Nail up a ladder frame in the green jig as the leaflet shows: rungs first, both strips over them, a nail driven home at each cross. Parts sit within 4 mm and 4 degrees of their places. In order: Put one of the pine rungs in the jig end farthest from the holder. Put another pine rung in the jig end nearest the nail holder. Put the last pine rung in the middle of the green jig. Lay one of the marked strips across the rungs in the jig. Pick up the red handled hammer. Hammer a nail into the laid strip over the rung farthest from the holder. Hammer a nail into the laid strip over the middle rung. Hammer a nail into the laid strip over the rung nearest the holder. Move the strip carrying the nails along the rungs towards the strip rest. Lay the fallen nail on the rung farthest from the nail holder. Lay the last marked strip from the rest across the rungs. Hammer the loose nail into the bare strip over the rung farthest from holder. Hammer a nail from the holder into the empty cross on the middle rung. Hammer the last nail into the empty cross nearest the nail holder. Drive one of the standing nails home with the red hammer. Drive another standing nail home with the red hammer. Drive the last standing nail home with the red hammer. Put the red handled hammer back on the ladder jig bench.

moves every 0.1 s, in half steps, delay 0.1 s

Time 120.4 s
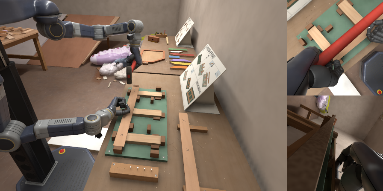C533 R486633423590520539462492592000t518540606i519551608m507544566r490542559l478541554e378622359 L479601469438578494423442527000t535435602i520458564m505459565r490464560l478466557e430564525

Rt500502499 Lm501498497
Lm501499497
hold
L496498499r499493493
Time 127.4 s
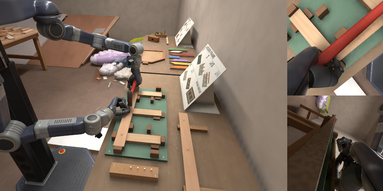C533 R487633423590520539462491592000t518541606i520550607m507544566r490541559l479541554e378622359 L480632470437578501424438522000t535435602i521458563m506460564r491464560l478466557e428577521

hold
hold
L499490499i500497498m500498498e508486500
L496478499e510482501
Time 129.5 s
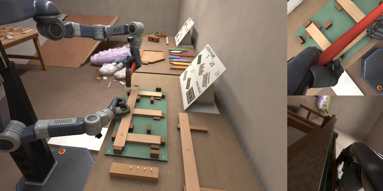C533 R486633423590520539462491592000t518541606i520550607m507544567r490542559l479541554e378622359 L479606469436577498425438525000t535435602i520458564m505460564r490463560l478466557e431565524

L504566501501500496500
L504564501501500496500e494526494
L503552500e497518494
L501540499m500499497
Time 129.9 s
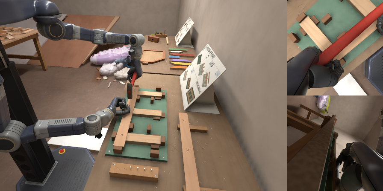C533 R487633423590520539462491592000t518541606i520550607m507544567r490542559l479541554e378622359 L480621470436577502425438522000t535435602i520458564m505460564r490463560l478466557e430571522

L500530497497500497500
L499522499i501499496
L499514499m501498497
L499508499
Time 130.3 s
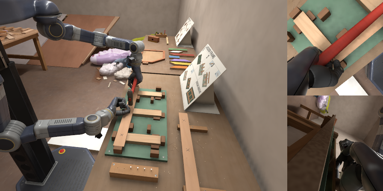C533 R487633423590520539462492592000t518541606i520550607m507544567r490542559l479541554e378622359 L480629470437577503425438521000t535435602i521458564m505460564r490463560l478466557e430574521

hold
L499500499i500498497
L497500497
L496498496
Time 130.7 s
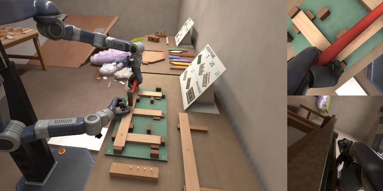C533 R486633423590520539462491592000t518541606i520550607m507544567r490541559l479541554e378622359 L481631470437578502424438522000t535435602i521458563m506460564r490463560l478466557e429575521

L494496494m499498497
hold
L496498496
L496498496i500498497
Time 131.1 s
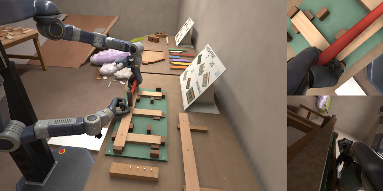C533 R486633423590520539462491592000t518541606i520550607m507544567r490542559l479541554e378622359 L480631470437578502424438522000t535435602i521458563m505460564r490463560l478466557e429576521

Lm500498497
L497496497
hold
L497494497
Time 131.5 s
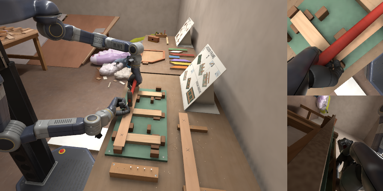C533 R486633423590520539462491592000t518541606i520550607m507544567r490542559l479541554e378622359 L480631469437578501424438522000t535435602i521458564m505460564r490463560l478466557e429576521

L499490499r500493492
L499482499
L497466497494500500500
L496448496492500500500
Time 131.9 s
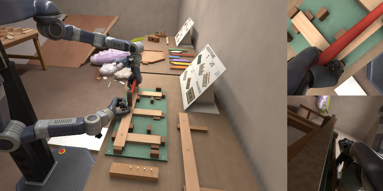C533 R487633423590520539462491592000t518541606i520550607m507544567r490541559l479541554e378622359 L480629469437578502425438521000t535435602i521458564m505460564r490464560l478466557e429575521

L494428497490500499500r499493493e499474513
L494412497487500499500e500466514
L494410497486500500500e502470510
L494418497489500500500e502476507
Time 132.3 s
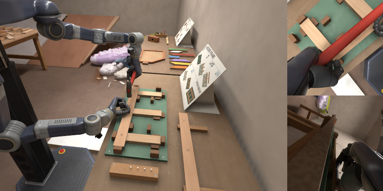C533 R487633423590520539462491592000t518541606i520550607m507544567r490542559l479541554e378622359 L479615469437578499425439524000t535435602i521458564m505460564r490464560l478466557e430569523

L496436499492500500500e504478504
L497456497492500500500
L497478497
L497492497m501498497l499493491
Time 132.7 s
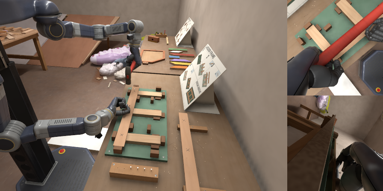C533 R486633423590520539462491592000t518541606i520550607m507544567r490542559l479541554e378622359 L478601469437577495425440527000t535435602i521458564m505460564r490464560l478466557e430564524

hold
hold
L504516501501500499500m500498497
L509538505510500498500
L512556508516500498500
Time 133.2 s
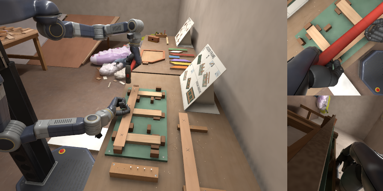C533 R486633423590520539462492592000t518541606i520550607m507544567r490542559l479541554e378622359 L479602469437577496425439526000t535435602i521458564m506460564r490464560l478466557e431564524

L514562508517502497500
L512560508514502497500m499498497e510508490
L509554505511500497500
L504542501
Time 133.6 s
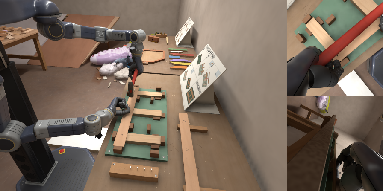C533 R487633423590520539462491592000t518541606i520550607m507544567r490542559l479541554e378622359 L482616472437577508425437518000t535435602i521458564m506460564r490464560l478466557e433566521

L500530497499500499500
L497524497
L497520497
L496510496m500498497
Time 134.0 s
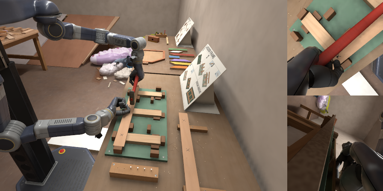C533 R487633423590520539462491592000t518541606i520550607m507544567r490542559l479541554e378622359 L482624472437577511425436515000t535435602i521458564m505460564r490464560l478466557e434569520

L494500494
L494496494
L494496494
hold
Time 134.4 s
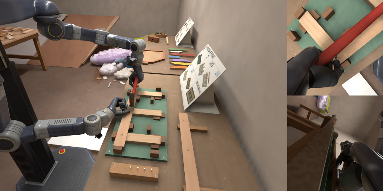C533 R486633423590520539462491592000t518541606i520550607m507544567r490542559l479541554e378622359 L482626471437577510424436515000t535435602i521458564m505460564r490464560l478466557e434570520

L494496497
hold
hold
hold
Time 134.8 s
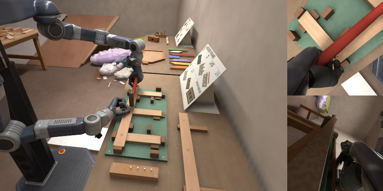C533 R486633423590520539462491592000t518541606i520551607m507544567r490542559l479541554e378622359 L481626471437577510424436514000t535435602i521458564m505460564r490464560l478466557e433570520

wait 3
Lm501498497
L500498500
L503496500
L504488501r499493494
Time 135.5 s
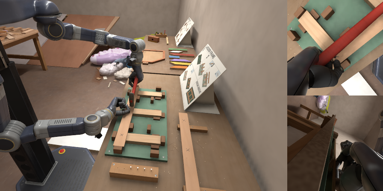C533 R486633423590520539462491592000t518541606i520551607m507544567r490542559l479541554e378622359 L482626472437577510424436514000t535435602i521458564m506460564r490464560l478466557e433571520

L501478501m500498497
L494458497490500499500
L490436493482500499500m499498497r499493493e488484516
L487416490475500501500e486482517
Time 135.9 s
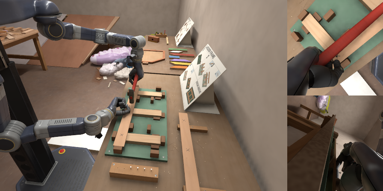C533 R487633423590520539462491592000t518541606i520551607m507544567r490542559l479541554e378622359 L482620471437577508424437517000t535435602i521458564m506460564r490463560l478466557e433569520

L484406488472500501500e488482516
L486422489476500502500e492484512
L490446493483500500500
L496472496489500500500
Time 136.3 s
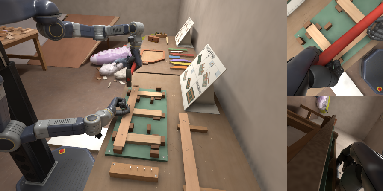C533 R486633423590520539462491592000t518541606i520551607m507544567r490542559l479541554e378622359 L479603469436577497425439526000t535435602i521458564m505460564r490463560l478466557e431564524

L497490497i501499496
L497496497r500493493
hold
Li500498496
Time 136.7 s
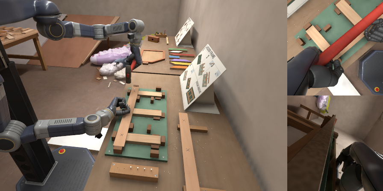C533 R487633423590520539462491592000t518541606i520551607m507544567r490542559l479541554e378622359 L479601469436576495426439528000t535435602i521458564m505460564r490463560l478466557e431564524

hold
Re507500490
hold
Re507498487 Ll500493490
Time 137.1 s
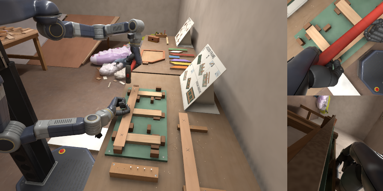C533 R487633422590520539462492592000t518541606i520551607m507544567r490542559l479541554e378622358 L478601469436576495426439528000t535435602i521458564m505460564r491463560l478466557e431564524

hold
Re507498484 Lm500498497r499493493
hold
Re509498479
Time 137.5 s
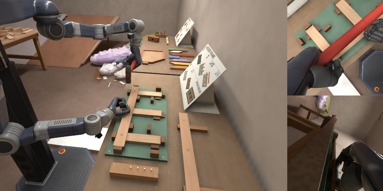C533 R487633423590520539462492592000t518541606i520551607m507544567r490542559l479541554e379622356 L479601469436576495426439528000t535435602i521458564m505460564r490463560l478466557e431564524

Re513498471 Ll499493491
Re513496471
Re516494469 Li500498497
Re519492463 Lm501498497
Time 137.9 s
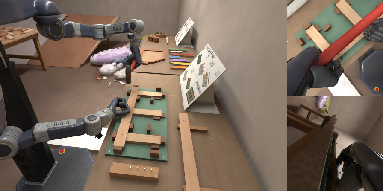C533 R487633423590520539462491592000t518541606i520551607m507544567r490542559l479541554e381622351 L479601469436576495426439528000t535435602i521458564m505460564r490463560l478466557e431564524

Re522490457 Lr499493492
Re526486453
Re526486458
hold
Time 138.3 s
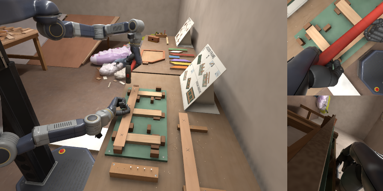C533 R487633423590521539462491592000t518541606i520551607m507544567r490542559l479541554e385619342 L479601469436576495426439528000t535435602i521458564m506460564r490464560l478466557e431564524

Lm499498498
hold
Lr499493493
Lm500498497
hold
R496492499
R496490499
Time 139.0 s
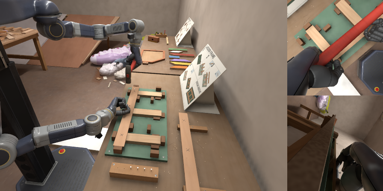C533 R487633423590520539462491592000t518541606i520551607m507544567r490542559l479541554e386618339 L479601469436576495426439528000t535435602i521458564m505460564r490464560l478466557e431564524

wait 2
R499498499
Lr500493493
hold
Li500499496
hold
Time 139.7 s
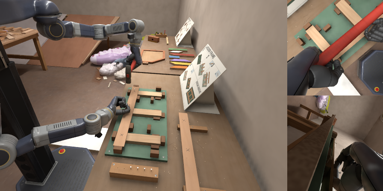C533 R487632423590520539462491592000t518541606i520551607m507544567r490542559l479541554e386618339 L479601469436576495426439528000t535435602i521458564m505460564r490463560l478466557e431564524

R497496497e510504490 L499494499r499493493e500508500
Re512512484 Ll499493491e503512500
Re514518483 Li500498496e503514500
Re515520481 Le506518500
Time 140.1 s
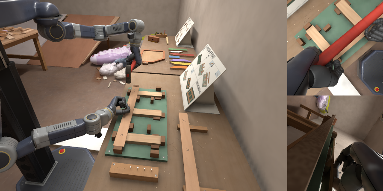C533 R487632423590520539462491592000t518541606i520551607m507544567r490542559l479541554e387619337 L479601469436576495426439528000t535435602i521458564m505460564r490464560l478466557e431565524

Re518524478 Le506520500
Re519524480 Le506520500
R497498500e519522480 Lm500498496e506520500
Re519518483 L499496499e504518498
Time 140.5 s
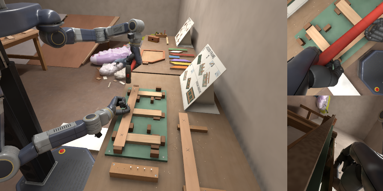C533 R487632422590520539462492592000t518541606i520551607m507544567r490542559l479541554e390625332 L479601469436577495425439528000t535435602i520458564m505460564r490464560l478466557e432568524

Re515514487 Le503516500
Re511510491 L499498499e501512499
Lm500498497
hold
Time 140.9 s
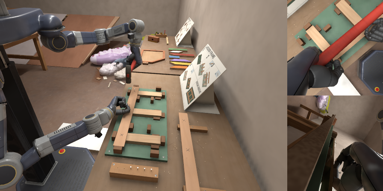C533 R487632423590520539462492592000t518541606i520551607m507544567r490542559l479541554e394628329 L479601469436576495426439528000t535435602i520458564m505460564r490464560l478466557e433571524

hold
hold
R497502497501500496500 Li500498497
R497504497504500490500
R497504500505500489500
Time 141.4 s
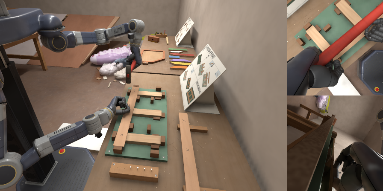C533 R486632423590519539462492592000t518541606i520551607m507544567r490542559l479541554e392629329 L479601469436576495426439528000t535435602i520458564m505460564r490464560l478466557e433571524

R497504500504500490500
R499504499
R497504497501500499500
Li501498496
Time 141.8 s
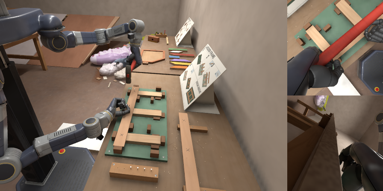C533 R487633423591512539461492592000t518541606i520551607m507544567r490542559l479541554e387632335 L479601469436576495426439528000t535435602i520458564m505460564r490464560l478466557e433571524

R499502499
hold
Ri500497498
Rm500500499r500500499l500500499
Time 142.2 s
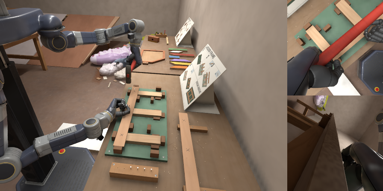C533 R486633423591512540461491592000t518541606i520551607m507544567r490542559l479541554e387632336 L479601469436576495426439528000t535435602i521458564m505460564r490464560l478466557e433571524

hold
Rt502504498
hold
Rm500500501l500500501 L497516497504500498500
Rr500500501 L498620493540498496500i500498497e515522484
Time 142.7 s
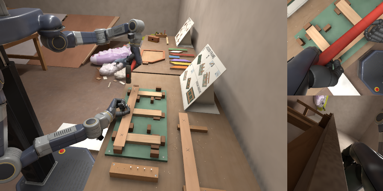C533 R486633423591512540461491592000t518541606i519551607m507544566r490541559l479541553e387632336 L479601469436576495426439528000t535435602i521458564m505460564r490464560l478466557e433571524

L501726487575498494500e541548454
L498604493534502496500e519520480
Rt501504498i501496498 L497372506458502501500i500498497e470476532
L493296516435500501500e463462539
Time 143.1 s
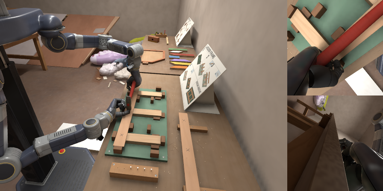C533 R487633422591512540461491592000t518541606i519551607m507544567r490541560l478541554e387632336 L479627468437576517424435509000t535435602i521458564m505460564r490464560l478465558e438576519

L493374507456504500500m500498497l500493490
L496464502
hold
hold
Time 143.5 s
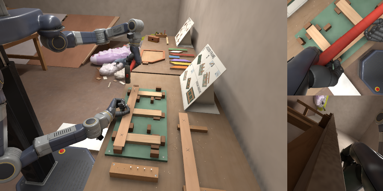C533 R486633423591512540461491592000t518541606i520551608m507544567r490541560l478541554e387632336 L478601469436577495426439528000t535435602i521458564m505460564r490463560l478466557e433571524

hold
hold
hold
Lm500498498
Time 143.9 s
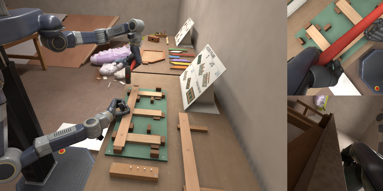C533 R486633423591512540461491592000t518541606i520551608m507544567r490541560l478541554e387632336 L478601469435576496426439527000t535435602i521458564m505460564r490463560l478466557e433570524

Ll499494490
R499494499 Li499499496
R499490499m500500499r499501499l500500499
Rt500503498i500497498
R496494499i500497499 L499496499m500498497
R496496499t500502499i500498499m500500501r500499501l501500501
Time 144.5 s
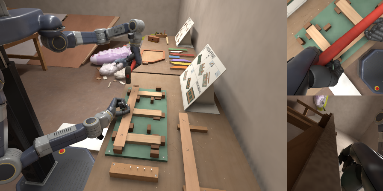C533 R487632423591512540461491592000t518541606i519551608m507544566r490542559l478541553e388632335 L479601469435576496426439527000t535435602i520458564m505460564r490463560l478466557e434570524

Rm500500502 Li500499495l500493490
Rr500499502
Rm499500502l500499501 Li501499495
hold
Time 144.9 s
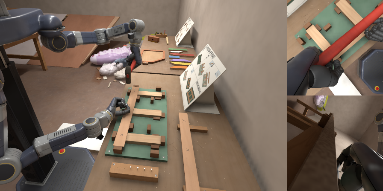C533 R486632423591512540461491592000t518540607i519551608m506544568r490541561l478540555e388632335 L479601469435576496426439527000t535435602i521458564m505460564r490463560l478466557e434570524

Rt500502499r500500501l500500501
R497496497m500500501 L496496504496498499500
R496490499497500509500l501500501 L494494527496496499500e475482520
R496482499495500517500m500500501 L490492554496494499500e456460535
R496476499493500519500e564454436 L485490580496492499500e440458540
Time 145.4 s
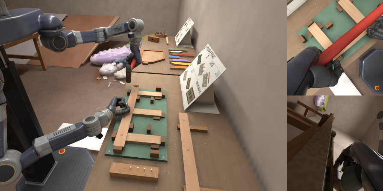C533 R486631423590517539462491592000t517540607i519551608m506544569r490541562l479540556e389631333 L478600473435576495425439526000t535435602i521458564m505460564r490463560l478466557e431569526

R496474499493500519500m500500501e568446440 L480490594496492499500i500499496e433462538
R494474500495498520500e564446453 L478488601496490499500r500493493e437476531
R496476502495500523500e553454470 L480488602496490499500e444492524
R497480500492500526500e545464485 L481490601494490500500e452500518
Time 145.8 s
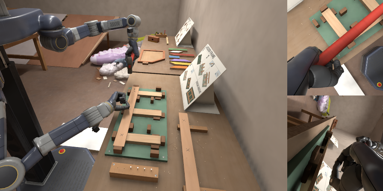C533 R486626423586532539462490592000t517540607i519551608m506544569r490541562l479540556e403620320 L474599495436576490424439521000t535435602i521458564m505460564r490463560l478466557e418560534

R496484499492498528500e542470493 L480490599496490499500e455484515
R497492497492500531500 L481488595496492499500e456474511
R498496496491500533500 L482488585496492499500e472482506
R498496496489500534500 L486492564496494499500
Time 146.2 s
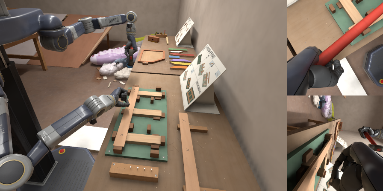C533 R485625423577553536465488593000t517540607i519551608m506544570r490541562l479540556e412612318 L471597517437576484422439516000t535435602i521458564m505460564r490463560l478466557e408556537

R500496497489498534500 L491494541
R500498497491498533500 L493494519499498499500
R500498497491500533500 Lr499493493
R499498499488500533500 L498494496497500497500i499499496
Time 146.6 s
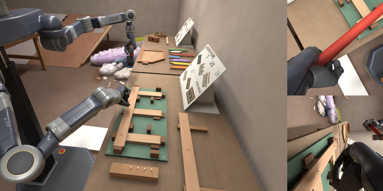C533 R485625422560573532467486593000t517540607i519551608m506544570r490541562l479540556e422605318 L469597525437576482422439513000t535435602i521458564m505460564r490463560l478466557e405555538

R500498497488498533500
R500498497491498533500
R500498497491500533500e534466522 Li500499496
R501498499489500534500
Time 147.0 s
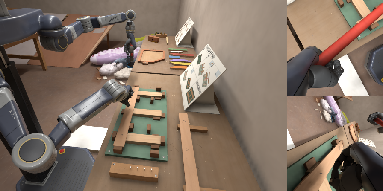C533 R484626422539588526470485594000t517540607i519551608m506544570r490541562l479540556e431598322 L470597525437576483422439514000t535435602i520458564m505460564r490463560l478466557e405555538

R501500499489498531500
R500506500491498530500
R500512500491500527500
R500518497492500523500
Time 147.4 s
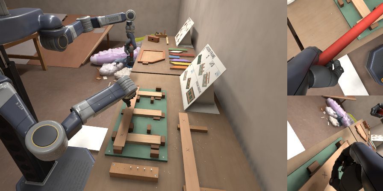C533 R484627422515597519473485595000t517540607i519551608m506544570r490541562l479540556e438592328 L470597525437576483422439514000t535435602i520458564m505460564r490463560l478466557e405555538

R500522497495500520500 L497496497
R501524499495500520500 Li501499496
R500524500495500517500
R500522500496500510500
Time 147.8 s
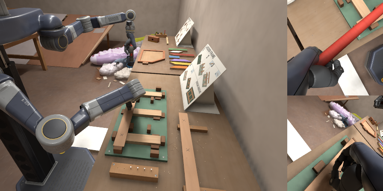C533 R484632421500599515475486596000t517540607i519551608m506544570r490541562l479540556e441591334 L469597524437576483422439513000t535435602i521458564m505460564r490463560l478466557e405555538

R499518499e504498507
R497510497
hold
Li500498496
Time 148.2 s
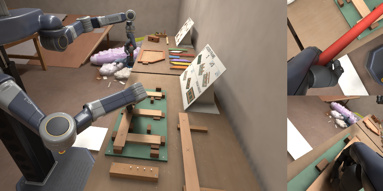C533 R484636421497599514476486596000t517540607i519551608m506544570r490541562l479540556e442591336 L469597524437576483422439514000t535435602i521458564m505460564r490463560l478466557e405555538

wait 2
R499500499 Li500499496
hold
R496500499 Lr500493493
hold
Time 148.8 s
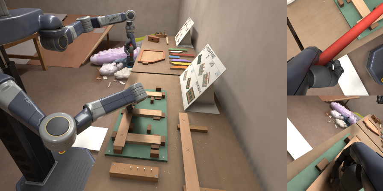C533 R484636422497599514476486596000t517540607i519551608m506544570r490541562l479540556e442591336 L469597524437576483422439514000t535435602i521458564m505460564r490463560l478466557e405555538

Li499499496
hold
hold
Rt500501499i500499499
Ri500499500
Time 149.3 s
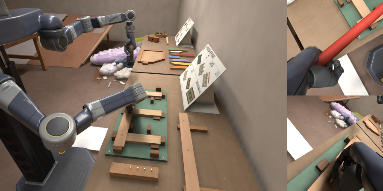C533 R484636422497599514476486596000t517540607i519551608m506544570r490541562l479540556e442591335 L469597524437576483422439514000t535435602i520458564m505460564r490463560l478466557e405555538

Rt500499500i500501500 Lr499493493
Rt500497500i500502500 Li500499495
Rt500496500i499504500
Rt500495500i499506500 Li501499495
